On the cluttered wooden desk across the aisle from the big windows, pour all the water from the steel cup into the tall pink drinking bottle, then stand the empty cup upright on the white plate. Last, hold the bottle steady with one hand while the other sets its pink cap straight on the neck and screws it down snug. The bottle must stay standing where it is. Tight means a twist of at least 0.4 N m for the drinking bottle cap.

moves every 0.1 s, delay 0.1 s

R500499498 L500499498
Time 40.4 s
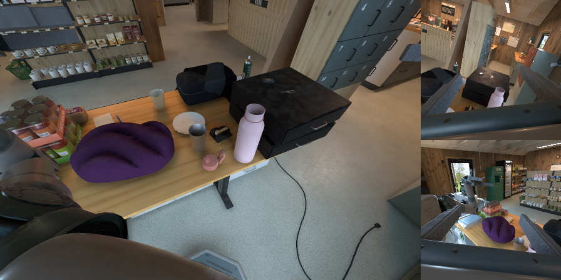C549 R577522304405507529530520593128e638599262 L434522342581507558555459427128e369601310

L504504507498500500500
L510512521495500501500
L516520540491499502500
R501500499 L519525556488498503500
L518529568487495505500
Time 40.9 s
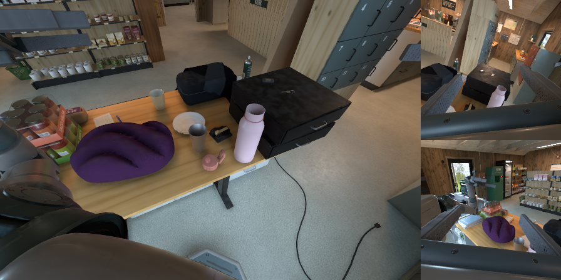C549 R577522304405507529530520593128e638599262 L438526350581512557556455430128e370602310

L516531575487492507500
L516535577487487509500
L517539575488483511500
L519543566489479512500e491467512
L521545554490477512500e500472519
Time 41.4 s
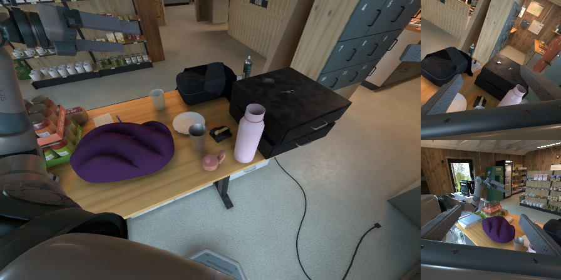C549 R577522304405507529530520593128e638599261 L446542383568534565572451451128e365591312

L523546543491476512500e508476526
L527550531491475513500e519481535
L530555522491473514500e534491545
L534560511491472514500e554505553
L538563501492471513500
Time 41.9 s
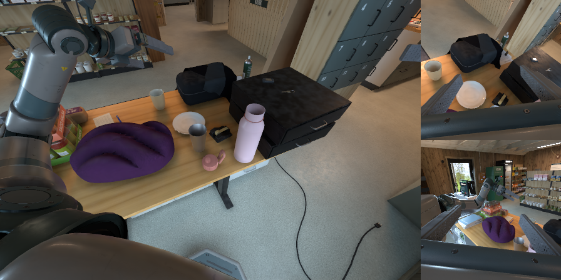C549 R577522304405507529530520593128e638599261 L455561396538552576590460482128e370585322

L537557493493475511500
L531546488495480509500
L524535486496485507500e546508526
L520530486496488505500e527485522
L519530487496489505500e512464522
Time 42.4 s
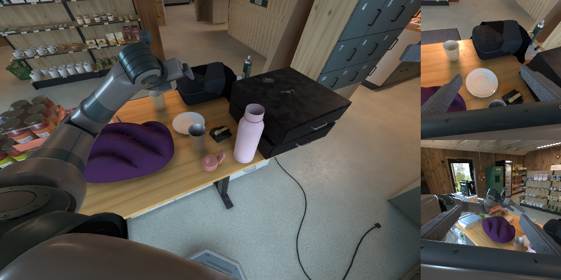C549 R577522303405507529530520593128e637599261 L469583393505562578595474515128e396591341

L519531487496489504500e507450523
L518532486496489504500e510443524
L518533485496490504500e516441525
L518535484496490504500e526442525
L520539481497490505500e537444526
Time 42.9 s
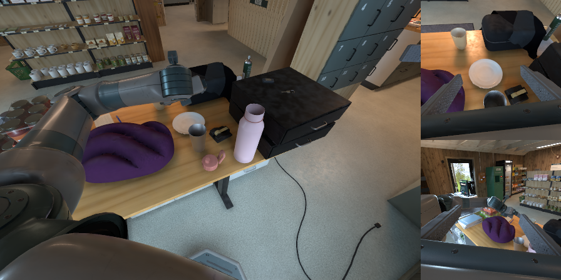C549 R577522304405507529530520593128e638599261 L477596388489565575593480530128e402569351

L522542479497489506500e552451526
L523547476497488507500e565458525
L526554473498487508500e581468523
L527560472500487510500e595481518
L526564473503488512500e601493512
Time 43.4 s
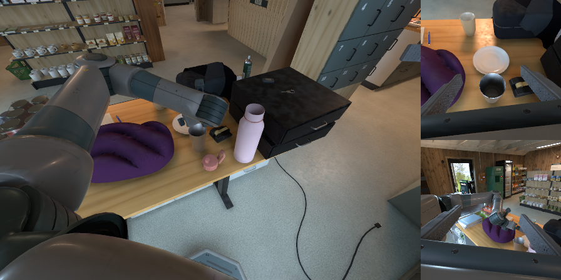C549 R577522303405507529530520593128e638599261 L487616379471565571588490546128e430554360

L522562477505491513500e597505504
L515553484507494512500e582511498
L508541490507497510500e562512495
L503524495505499507500
hold
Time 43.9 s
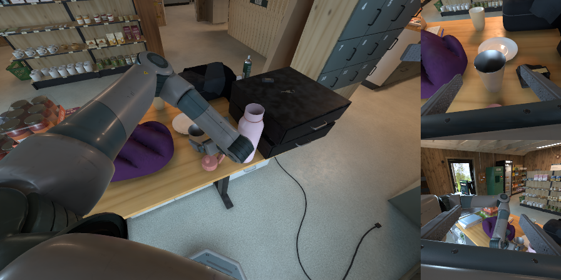C549 R576522303405507529530520593128e637599261 L493636373455552573585499553128e461557360

hold
hold
L499500499
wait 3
L497499498
hold
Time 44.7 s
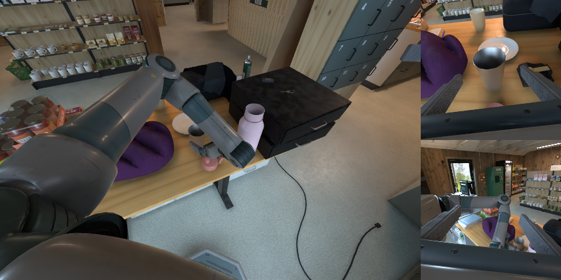C549 R577522303405507529530520593128e637599261 L494637373455551573585500553128e462557360

hold
hold
hold
L494511508500500500487
L488524517
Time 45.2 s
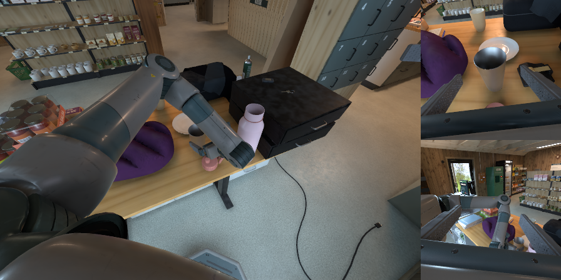C549 R577522303405507529530520593128e637599261 L493637372455551573585500553126e462557360

L480536529
L476540537e481514501
L475537538
L477531534
L480524529
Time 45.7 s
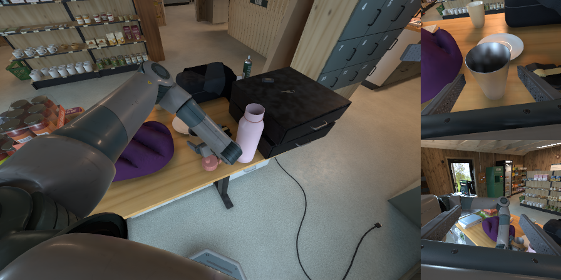C549 R577522303405507529530520593128e637599261 L486651385454551573585501553115e456562360

L483518524
L488512516
hold
hold
hold
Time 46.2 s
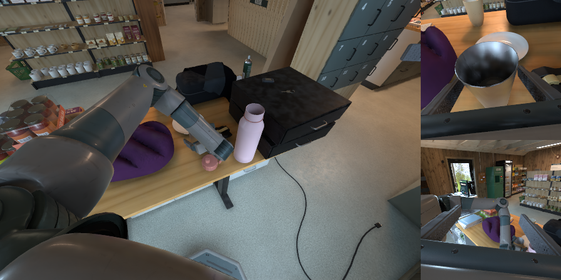C549 R577522303405507529530520593128e637599261 L481658393454551573585500553115e451565360

hold
L500499499500500500460
L499499499500500500460
L499499499500500500460
L499499499500500500490
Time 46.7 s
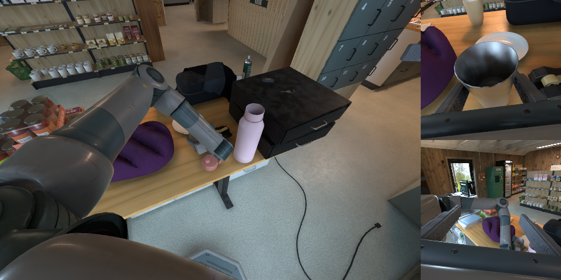C549 R577522303405507529530520593128e637599261 L481658393455551573585500553081e451565360

L499499499500500500490
L499499499500500500490
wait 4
L499490499
L500479499
L502465501500502499500e495473503
L504454500500503500500
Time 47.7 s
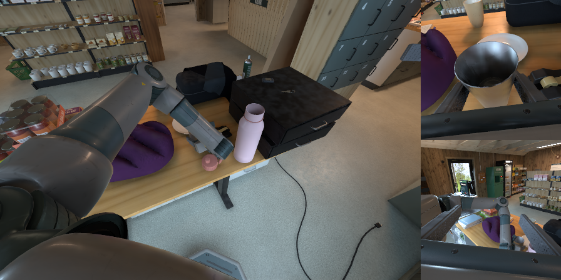C549 R577522303405507529530520593128e637599261 L481654393455551573585500553081e451564360

L510444499500507501500
L515437497499511503500
L520433492498514506500e501447499
L522431486496515508500e504443497
L524431480495514511500e513444494
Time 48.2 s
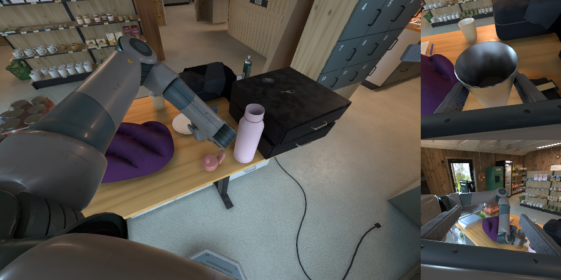C549 R577522303405507529530520593128e637598261 L486632392463552577591504541081e448547361

L525432476494512514500e519447492
L526434474493511516500e525448489
L528436473493510518500e531447486
L530438473492509519500e541438478
L531442473492508519500e543441475
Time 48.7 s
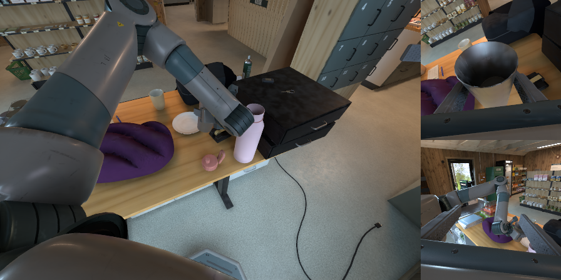C549 R577522303405507529530520593128e637599261 L498603381465551578593529522081e458520356

L530449475492507518500e541446473
L527457478492506516500e538451471
L523467483493505513500e532461474
L517475487494504510500e524473480
L510485491
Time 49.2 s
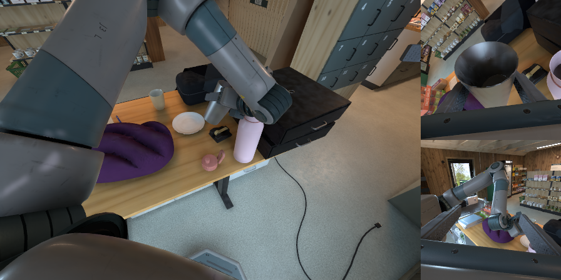C549 R576522303405507529530520593128e637599261 L509587374460551576586550511081e472501346

L504492495498501503500
hold
hold
hold
hold
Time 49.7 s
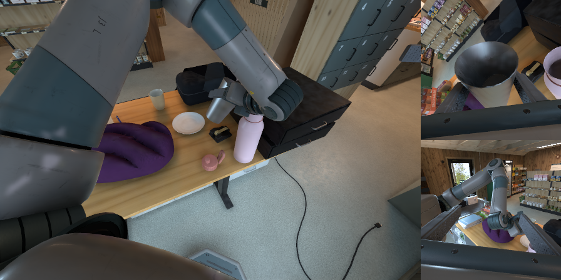C549 R576523303405507529530520593128e637599261 L510586372460552576584553509081e474499344

L502500500499503504500
L506502501496505507500
L512505503494508512500
L515507505492510515500
L518510505491512517500
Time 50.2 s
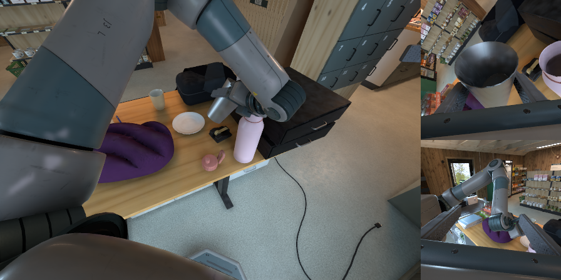C549 R577523303405507529530520593128e637599261 L514587373459551576578562500081e477500344

L518513505490513518500
L515517505491512517500
L511518504491511515500
L506512504493509513500
L503504503494508511500
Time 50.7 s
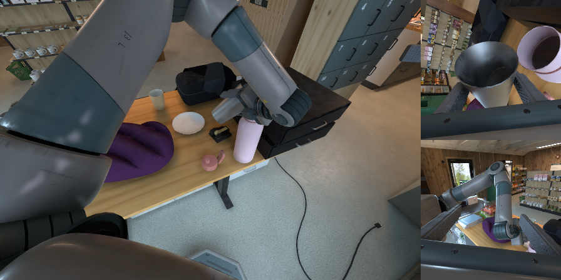C549 R576523303405507529530520593128e637599261 L519593376459551576562576482081e483504343

L501499502495507509500
L500496501496506508500
L499496501496505507500
L499496501496504507500
L499497502496504507500
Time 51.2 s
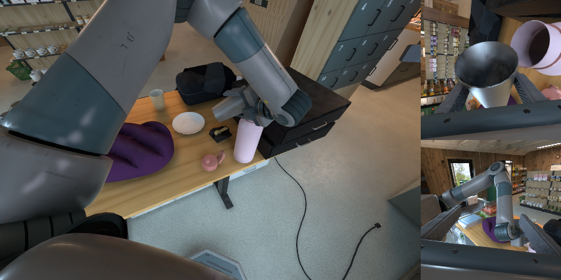C549 R576523303405507529530520593128e637599261 L521593377460551576549582471081e484504343

L499496502496505507500
L499496502497505507500
L499496501497505507500
L500496501497505507500
L500496501496505507500
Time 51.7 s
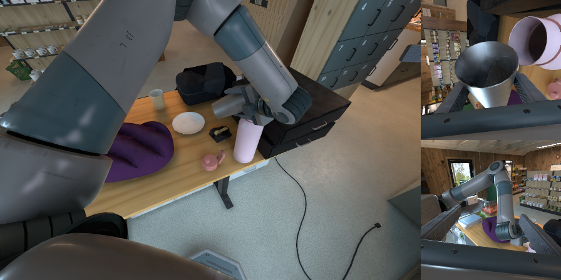C549 R576523303405507529530520593128e637599261 L521593378460551576540584464081e484503342

L500496501496505507500
L500496501496504507500
L500496502496504507500
L500496502496505507500
L500496501496505507500
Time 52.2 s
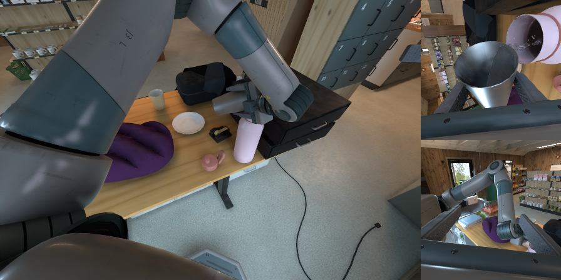C549 R576523303405507529530520593128e637599261 L521592379460551576529586457081e484503342

L500496501496505507500
L500496501496505507500e504497496
L500496501496505508500e504497496
L501495502496505508500
L501495502496505508500
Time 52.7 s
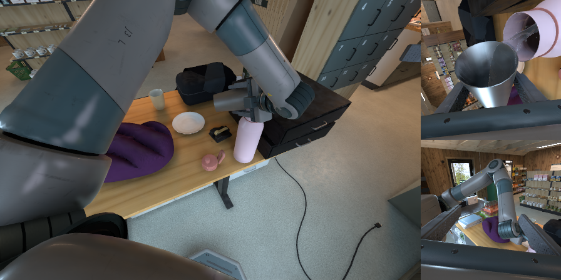C549 R576522303405507529530520593128e637599261 L522590380460551576515585450081e485501340

L501494502496505507500
L501494502496505507500
L501494502496506508500
L502494502495507510500
L503493503494509512500
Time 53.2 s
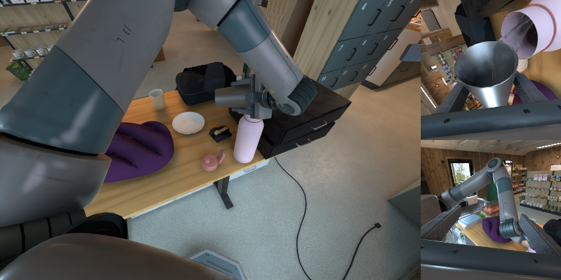C549 R576522303405507529530520593128e637599261 L523589381460551576503583445081e485499340

L504492504492510515500
L505491505491511517500
L506491505490512518500
L507491504490513518500
L508491504490513518500
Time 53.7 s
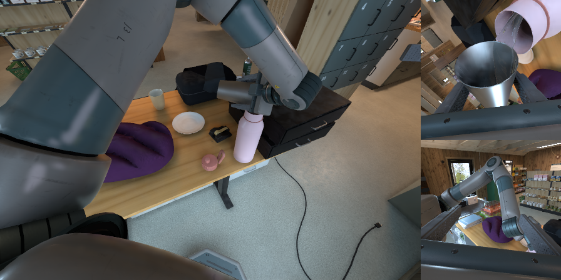C549 R576522303405507529530520593128e637599261 L526586383460551576474573437081e487498338

L508492504490513519500
L508493504490513519500
L507494504491513518500
L506494503491512516500
L505495502493509513500
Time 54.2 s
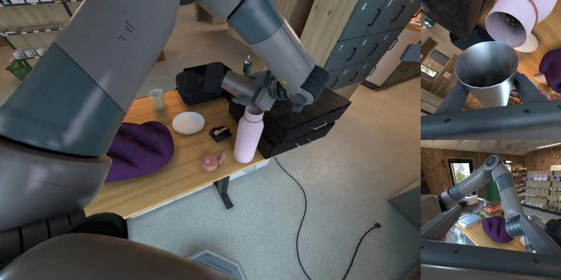C549 R576522303405507529530520593128e637599261 L530583385460551576446554435081e489497336

L503496501495506509500
L501498500497504506500
hold
L499499499
L499499499500500500500
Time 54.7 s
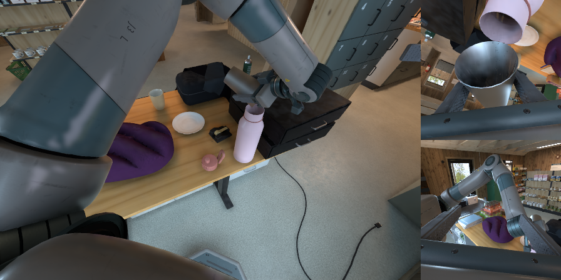C549 R576522303405507529530520593128e637599261 L531583386460551576437545436081e489496336

hold
hold
hold
L496499498503497495500
L493499497506493490500
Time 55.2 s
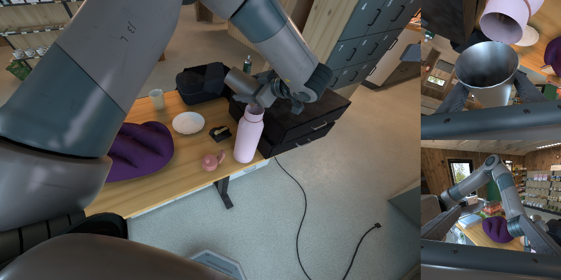C549 R576522303405507529530520593128e637599261 L531583386460551576438546436081e490496336

L489500496509488483500
L486500495512485477500
L484501497514483473500e488500506
L481501499515483471500
L480502502516482470500
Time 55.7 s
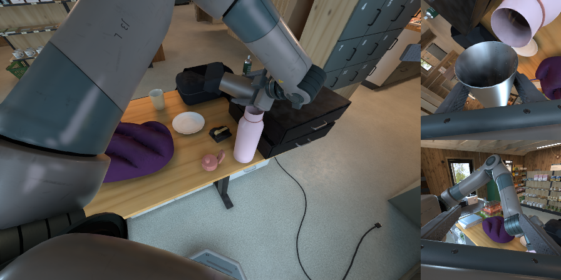C549 R576522303405507529530520593128e637599261 L526583385461551576469571437081e485496337

L478503504516482469500
L476504508516483469500
L474505511515483469500
L472507515515484468500
L471509518514484467500
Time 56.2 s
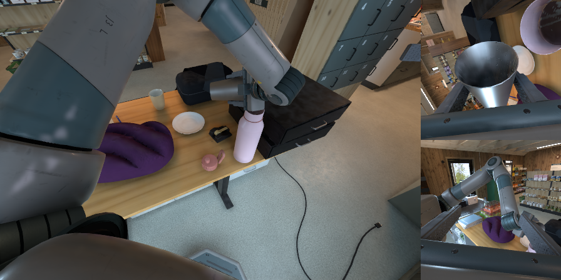C549 R576522303405507529530520593128e637599261 L517586388465551578518586452081e474498343

L469512523514484467500
L468515527514484467500
L465519532513485467500e446536526
L464523536513485466500e441543526
L460530542512485466500e439548524
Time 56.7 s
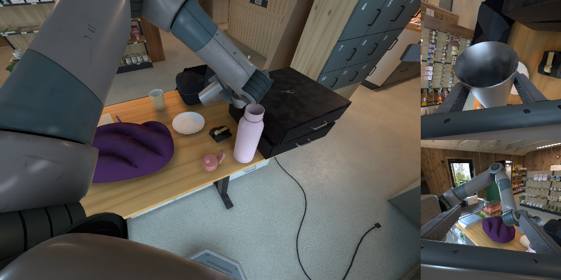C549 R577522303405507529530520593128e637599261 L505592400472552581564573476081e455508352

L459535547512484466500e443549519
L458542550511484468500e449550515
L459547551510483470500e456553512
L460552550509483473500e466556510
L462556549508483475500e474557508
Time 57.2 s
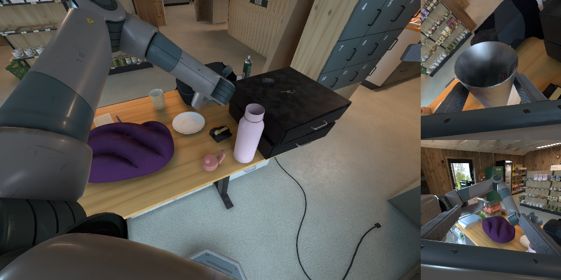C549 R577522303405507529530520593128e638599261 L490609420475552582592539503081e435528358

L463560546508482478500e483556506
L463563542508481480500e494557505
Re499501501 L464565537507479482500e503559504
L464564530507478484500e509558502
L465556519506478488500
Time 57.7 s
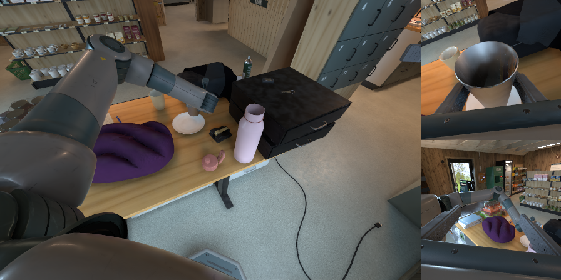C549 R577522303405507529530520593128e638599261 L476633436469551580595512529081e431546360

L467547509505481491500
L473537500503486494500
L479531495502491497500
L487520494501495499500
hold
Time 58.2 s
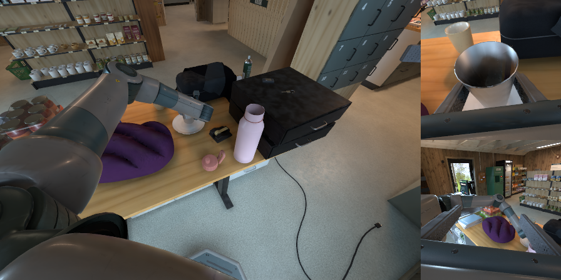C549 R577522303405507529530520593128e638599261 L465651439457551574587500550081e433562360

hold
hold
hold
L500499499500500499500
hold
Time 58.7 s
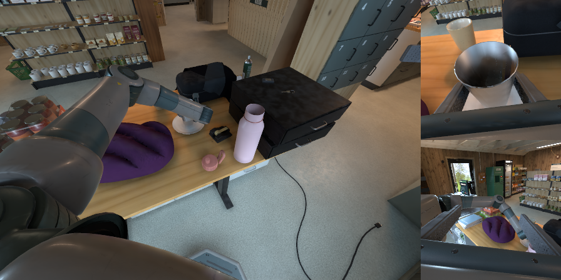C549 R577523303405507529530520593128e637599261 L464652439456551574586501551081e433565359

hold
hold
hold
L499498499
hold
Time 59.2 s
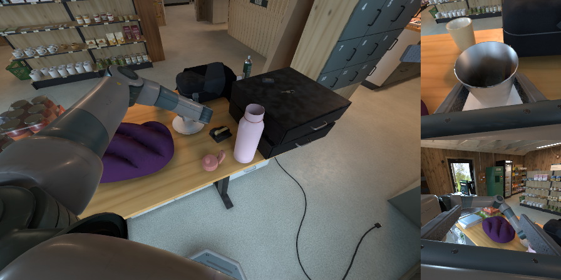C549 R577523303405507529530520593128e638599261 L464653439456551574586500551081e433565359

hold
hold
hold
hold
hold
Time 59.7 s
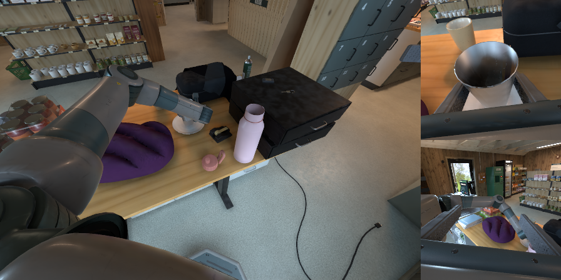C549 R577523303405507529530520593128e638599261 L464652439456551574586500551081e433565359

L500500499
L500502499
L500504499
L500506499
L499506498
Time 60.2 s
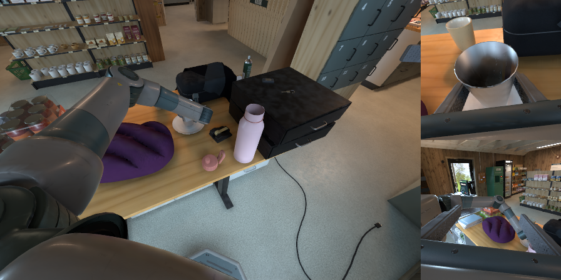C549 R577523303405507529530520593128e637599261 L464653439456551574586500551081e433565359

L499507498
L499506499
L500506499
L500506499
L500506499
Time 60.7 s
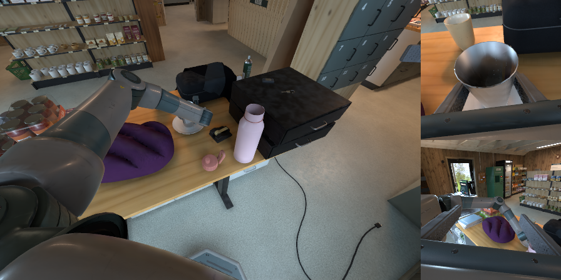C549 R577522303405507529530520593128e638599261 L464656439456551574586500551081e434568359

L500498499
L499498498
hold
L499498499
hold
